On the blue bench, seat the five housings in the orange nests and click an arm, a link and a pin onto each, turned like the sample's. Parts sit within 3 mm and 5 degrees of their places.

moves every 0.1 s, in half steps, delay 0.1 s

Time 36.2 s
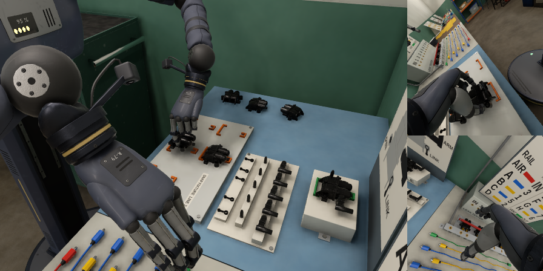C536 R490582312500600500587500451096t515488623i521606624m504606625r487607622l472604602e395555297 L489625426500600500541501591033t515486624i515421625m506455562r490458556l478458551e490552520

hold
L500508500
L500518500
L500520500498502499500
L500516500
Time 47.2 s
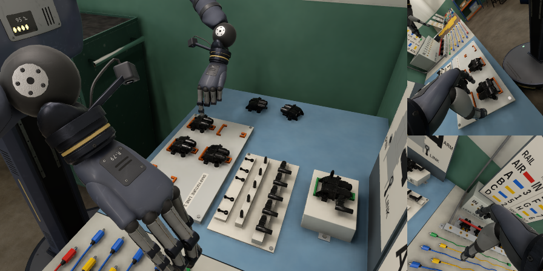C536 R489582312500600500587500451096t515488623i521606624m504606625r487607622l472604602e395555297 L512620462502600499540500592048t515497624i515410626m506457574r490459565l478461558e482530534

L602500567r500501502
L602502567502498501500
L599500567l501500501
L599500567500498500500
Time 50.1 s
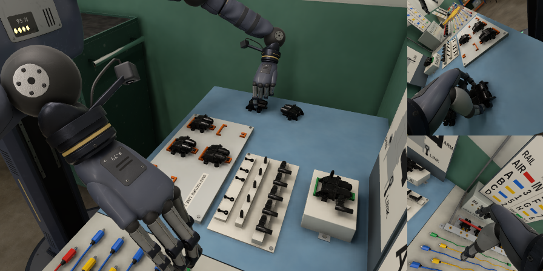C536 R490582312500600500587500451096t515488623i521606624m504606625r487607622l472604602e395555297 L552633489500600500537500593032t515486624i515421625m506456568r490460560l479460555e498546514

L493440486m500500497r500499497l500499498
L476430460500502500500
L460440431m500500497l500499498
L449462412500502500500
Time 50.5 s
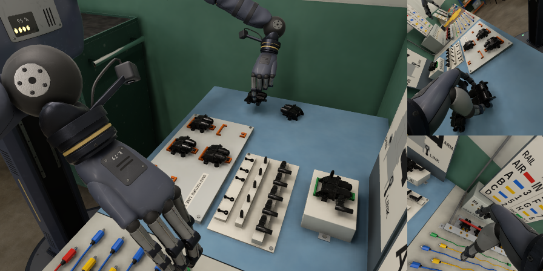C536 R489582312500600500587500451096t515488623i521606624m504606625r487607622l472604602e395555297 L547621481500600500538500592032t515486624i515421625m506456565r490459557l478459553e494538523

L444482404m500499498r500499499l500499498
L443496403499502502500e502490501
L443500403
L444502401497504501500
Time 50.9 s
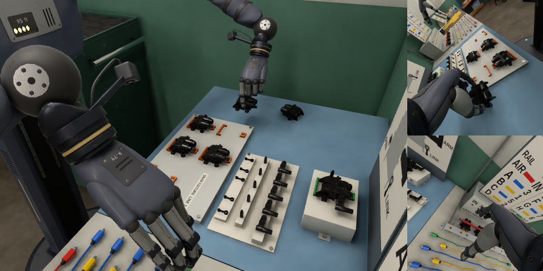C536 R490582312500600500587500451096t515488623i521606624m504606625r487607622l472604602e395555297 L534619458500600500540500592033t515486624i515421625m506455563r490458556l478458551e493535524

L443510406
L460528431500502500500
L478542461
L491532484
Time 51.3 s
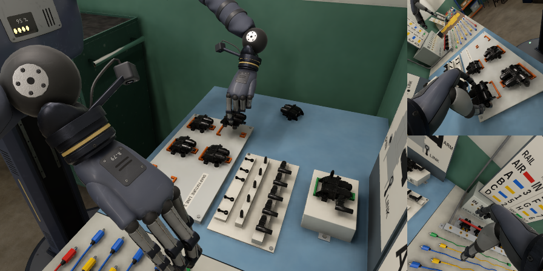C536 R489582312500600500587500451096t515488623i521606624m504606625r487607622l472604602e395555297 L527624445500600500541500591033t515486624i515421625m506455563r490458556l478458551e496539519

L497512498
hold
hold
L500508500
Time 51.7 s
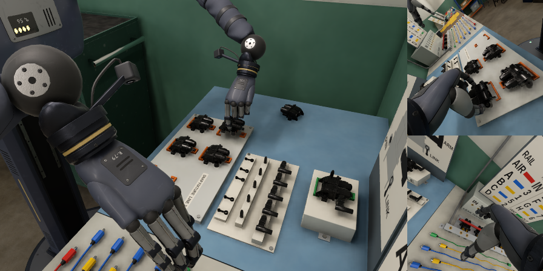C536 R489582312500600500587500451096t515488623i521606624m504606625r487607622l472604602e395555297 L526626445500600500541500591033t515486624i515421625m506455563r490458556l478458551e496540519

L500518500
L500520500
L500516500
L500512500
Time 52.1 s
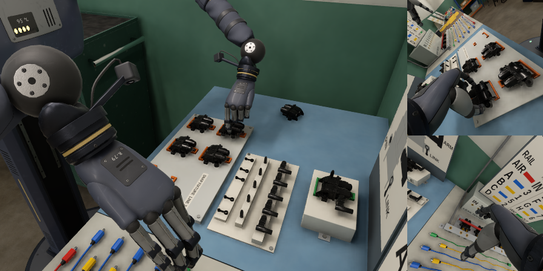C536 R490582312500600500587500451096t515488623i521606624m504606625r487607622l472604602e395555297 L526630445500600500541500591033t515486624i515421625m506455563r490458556l478458551e496542518

L500512500
hold
L499504502
hold
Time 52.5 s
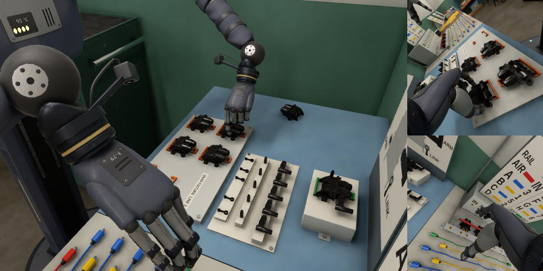C536 R489582312500600500587500451096t515488623i521606624m504606625r487607622l472604602e395555297 L526631445500600500541500591033t515486624i515421625m506455563r490458556l478458551e497542517

hold
Lt501483498i501517498r499499500
L500498500t500494500i500506500r500499500
L500496500t500501500i500499500r500501500
L500494500t500502500i501498500r500501500
Lt500503500i500497500
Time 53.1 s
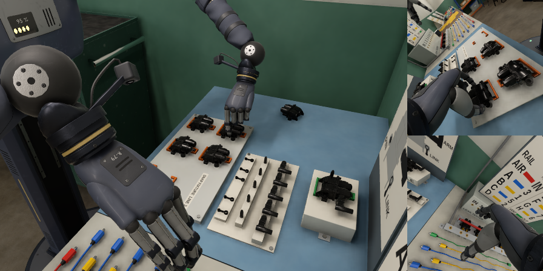C536 R490582312500600500587500451096t515488623i521606624m504606625r487607622l472604602e395555297 L526630445500600500541500591035t515488624i514419626m506455563r490458556l478458551e496542518

Lt500504500i500497500
Lt500506500i500495500m500501505r500501504l500502504
Lt500504500m500502507r500501503l500501503
L500494500t500503500i500496500m500502507r500501507l501502505
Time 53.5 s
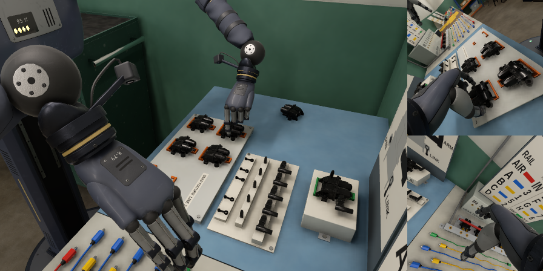C536 R490582312500600500587500451096t515488623i521606624m504606625r487607622l472604602e395555297 L526630445500600500541500591043t515493625i515414626m506457567r490459559l478460553e496542518

L503468502500496500500t500504500i500496500m500500506l501501503e499478509
L512442508500490500500t500503500m500499504
L541448525500472500500m500499503r500500502l500500502
L570472543500452500500r500500502
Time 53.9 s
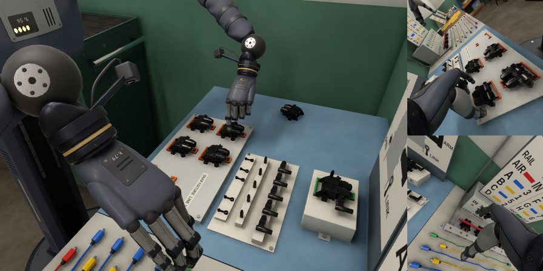C536 R490582312500600500587500451096t515488623i521606624m504606625r487607622l472604602e395555297 L528622446500600500536500593048t515496625i515410626m506457573r490460564l479461556e495537521

L588488552500440500500r500500502l500500502
L589498553500438500500
L589500553500438500500l501500501
L588500552500438500500
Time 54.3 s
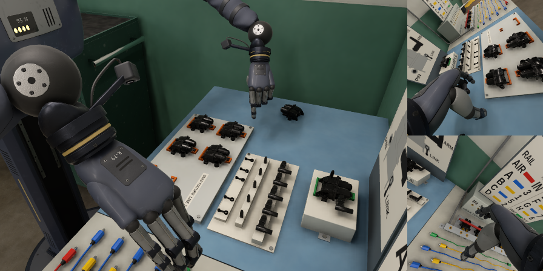C536 R490582312500600500587500451096t515488623i521606624m504606625r487607622l472604602e395555297 L547620457500600500493500600048t515497625i515410626m506457574r490460566l478461559e493536524

L588500552501438498500l500500501
L588500552501438498500e507494493
L588500552501438498500e513494487
L584502550501440498500e517498482
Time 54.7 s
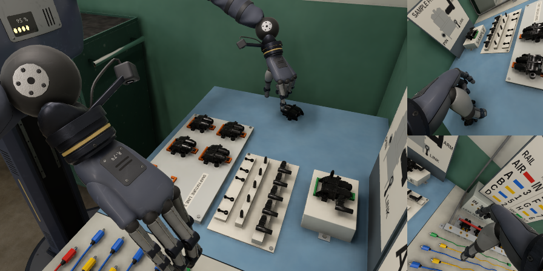C536 R490582312500600500587500451096t515488623i521606624m504606625r487607622l472604602e395555297 L568620470499600500444500583048t515497625i515410626m506457574r490460566l478461560e494535523

L570514540501450498500
L551522528501464498500
L526520515501482498500
hold
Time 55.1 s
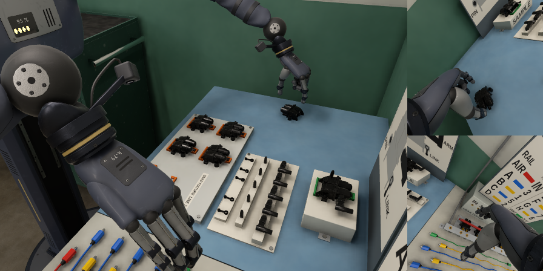C536 R490582312500600500587500451096t515488623i521606624m504606625r487607622l472604602e395555297 L579623476499600500424500565048t515497625i515410626m506457574r490460566l478461560e497537518

hold
hold
L500500500500500500500
hold
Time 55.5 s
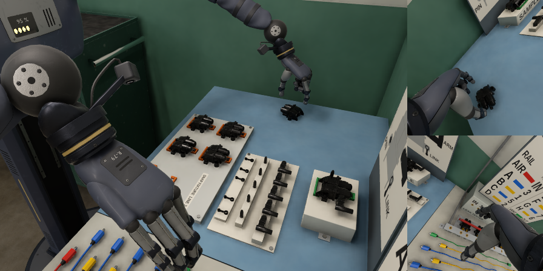C536 R489582312500600500587500451096t515488623i521606624m504606625r487607622l472604602e395555297 L579623477500600500424500565048t515497625i515410626m506457574r490460566l478461560e497537518

L498508499t500498500i500502500
L498520499t501491500i501509500m500500498r500500498l501500498
L497532501500502500500t500497500i500503500m500500501r500500499l501500500
L497538501t500501500i500498500m500500501r500500501
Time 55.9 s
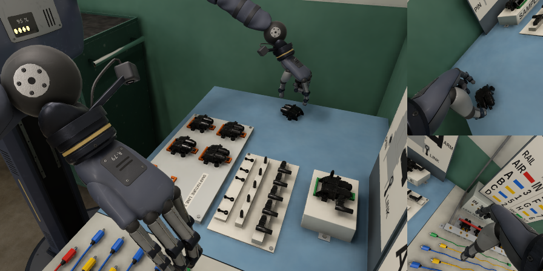C536 R489582312500600500587500451096t515488623i521606624m504606625r487607622l472604602e395555297 L579627476500600500424500565040t515491625i515416626m506457573r490460565l479461559e498540517

L500536500t500497500i500504500r500500501l500500501
L500530500t500497500i500504500
L500522500
L498514499t500497500i500504500
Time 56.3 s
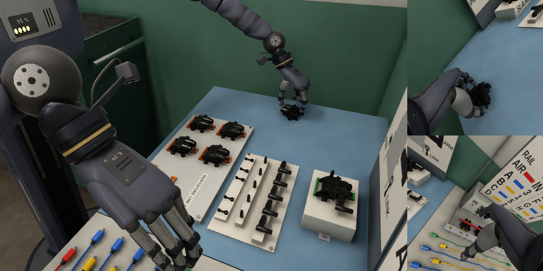C536 R490582312500600500587500451096t515488623i521606624m504606625r487607622l472604602e395555297 L579633476500600500424500565038t515490625i515418626m506457574r490460566l479461560e498544515

L500508500t500497500
Lt500497500i500500499
Li500504500
Lt501489499i501512499m500500497r500500498l500500498
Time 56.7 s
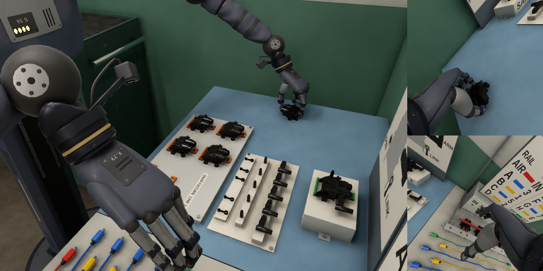C536 R489582312500600500587500451096t515488623i521606624m504606625r487607622l472604602e395555297 L579635476500600500424500565036t515489625i515419625m506457574r490460566l479461560e498545514

Lt501481497i502520497r500500497
Lt501479497i502521496m500500497r500500497l501500497
Lt501477496i502523496m500500497r500500497
Lm500500497r500500497l501499497
Lm500500497r500500497
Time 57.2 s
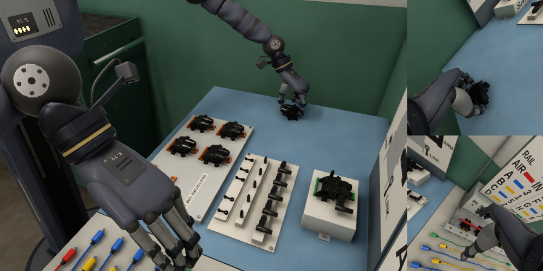C536 R490582312500600500587500451096t515488623i521606624m504606625r487607622l472604602e395555297 L579635476500600500424500565033t515487624i515421625m506456570r490460562l479461556e498545514

L497482498500502500500m500500497r500500497l500500498
L490450493500506500500m500500497r500500497l500500498
L475430480500520500500
L449434461500540500500m500500497r500499498l500499498e486462531
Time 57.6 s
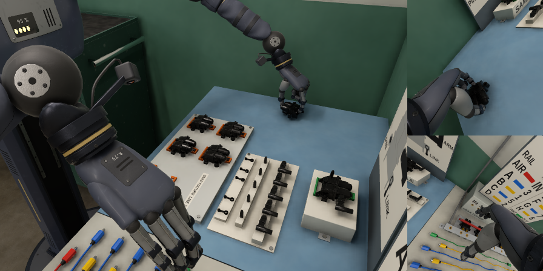C536 R490582312500600500587500451096t515488623i521606624m504606625r487607622l472604602e395555297 L578628475500600500427500568033t515487624i515421625m506456566r491460559l479460553e497539519

L431454446500554500500e486474524
L424476441500560500500e490490515
L422490440499562502500m500499499r499499499l500499499e498500503
L421498439499564502500
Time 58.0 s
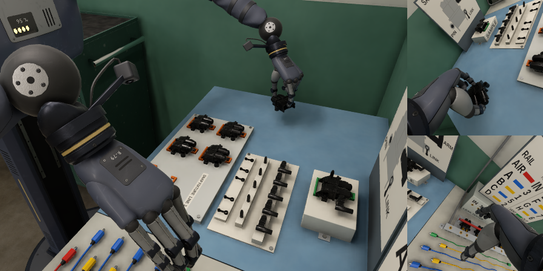C536 R489582312500600500587500451096t515488623i521606624m504606625r487607622l472604602e395555297 L561620463501600500464500593033t515487624i515421625m506456563r490459557l479459551e494536522

L422500437499564502500
L422502437499562502500r500498499
L423500438499562502500
L422500440502562501500
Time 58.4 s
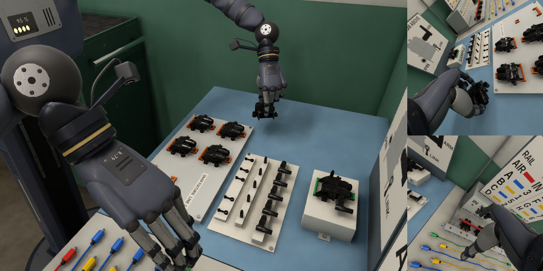C536 R490582312500600500587500451096t515488623i521606624m504606625r487607622l472604602e395555297 L544620450500600500510500600034t515487624i515421625m506455563r490457556l478458551e496538520

L422500440500562500500e523504470
L423498438499562502500
L423498438499560502500
L422500440502560501500
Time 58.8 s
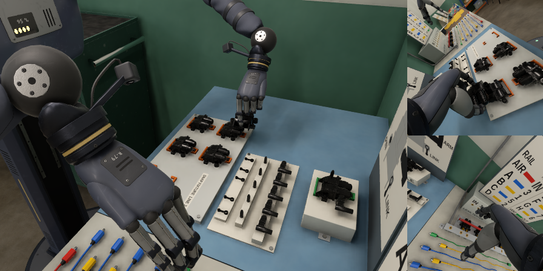C536 R490582312500600500587500451096t515488623i521606624m504606625r487607622l472604602e395555297 L528619436500600500553500585034t515487624i515421625m506455563r490457556l478458551e501540513

L421500442502562501500
L422500440500562500500
L423498438500560500500e528512434
L423498438500560500500e529508425
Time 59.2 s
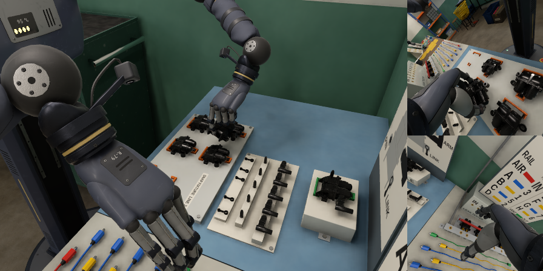C536 R490582312500600500587500451096t515488623i521606624m504606625r487607622l472604602e395555297 L511620424501600500585499553034t515487624i515421625m506455563r490457556l478458551e506543501

L422498440500562500500
L422500440502562501500
L422500440502560501500
L422500440500560500500e513512400
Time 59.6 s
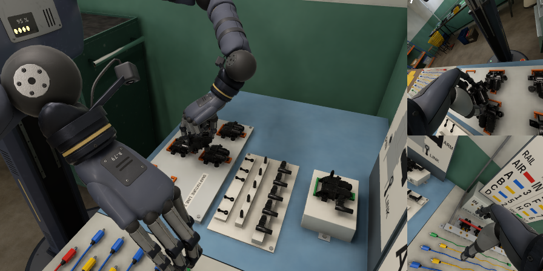C536 R490582312500600500587500451096t515488623i521606624m504606625r487607622l472604602e395555297 L497619412501600500599499515034t515487624i515421625m506455563r490457556l478458551e511546482

L422502440499562502500e506510395
L422504440500562500500e497512387
L433518450500552500500e488520400
L456538465500534500500e485524427
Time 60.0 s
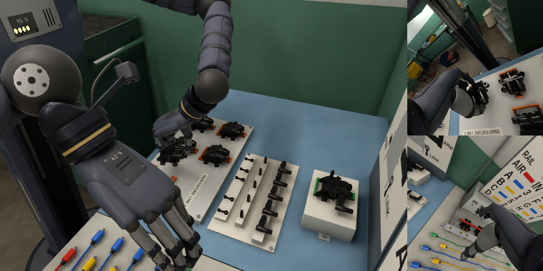C536 R489582312500600500587500451096t515488623i521606624m504606625r487607622l472604602e395555297 L479621398501600500594499467034t515487624i515421625m506455563r490457556l478458551e511549460

L475540483502518501500
L492520494
hold
L502498501498500499500
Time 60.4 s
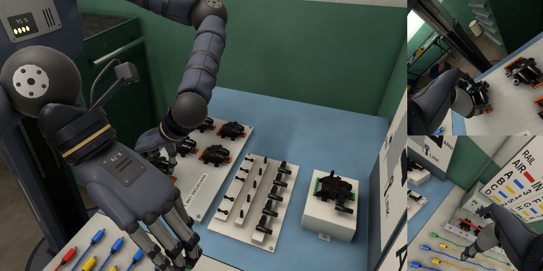C536 R490582312500600500587500451096t515488623i521606624m504606625r487607622l472604602e395555297 L476627396500600501591500459034t515487624i515421625m506455563r490457556l478458551e509552454

hold
hold
L501510498501500503500
L503520499
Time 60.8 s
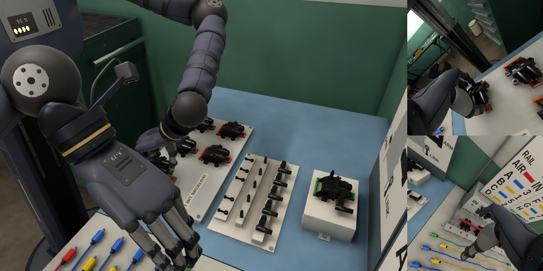C536 R489582312500600500587500451096t515488623i521606624m504606625r487607622l472604602e395555297 L476627396500600500591500459034t515487624i515421625m506455563r490457556l478458551e509552454

L503520499501500503500
L500516500
L500514500
L500512500
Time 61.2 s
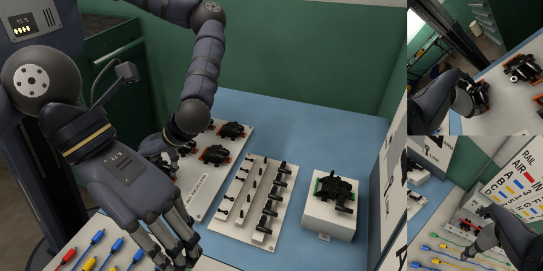C536 R490582312500600500587500451096t515488623i521606624m504606625r487607622l472604602e395555297 L476631396499600501591502459033t515487624i515421625m506455563r490457556l478458551e508555453

L500508500
hold
hold
Rm500499500
Ri498500500m500485500r500492501l500499501
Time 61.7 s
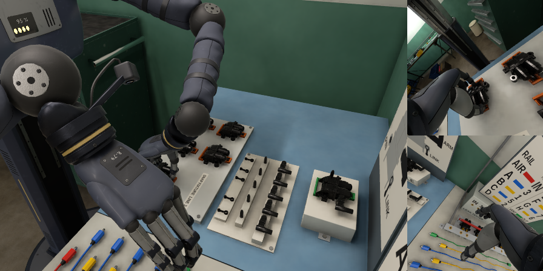C536 R489582312500600500587500451096t515488623i521606624m504605625r487606622l472604602e395555297 L476632396499600500591501459033t515486624i515420625m506455563r490457556l478458551e507555453

Ri496500500m500453485r500462496l502480507
Ri495500500m501446465r502438471l505448498
Rm502460454r502448450l507438471
Ri498500500m502484466r503476452l505461452
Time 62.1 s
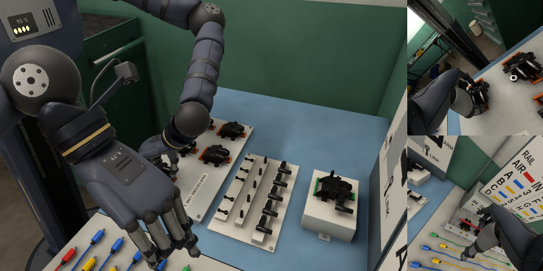C536 R489582312500600500587500451073t515488623i516604624m505548591r489544593l477550598e395555297 L476632396499600500591501459033t515486624i515420625m506455563r490457556l478458551e507555453

Rl502488465
Rm501499495l500501484
Rr500500498
Rt500508501i500492501l500501497 L500502500t501489499i501512499
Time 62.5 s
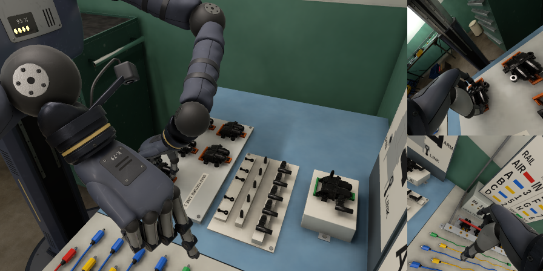C536 R489582312500600500587500451072t515488623i515606624m507544575r490540567l479539561e395555297 L476632396499600500591501459033t515486624i515420625m506455563r490457556l478458551e507555453

Rt500512501i500489501 L500500500t500501500i500501500
Rt500513501i500488501 L500498500t500501500i500499500
Rt500513500i500486500 L500496500t500502500i500497500
Rt500513500i500486500 L500494500t500503500i500497500
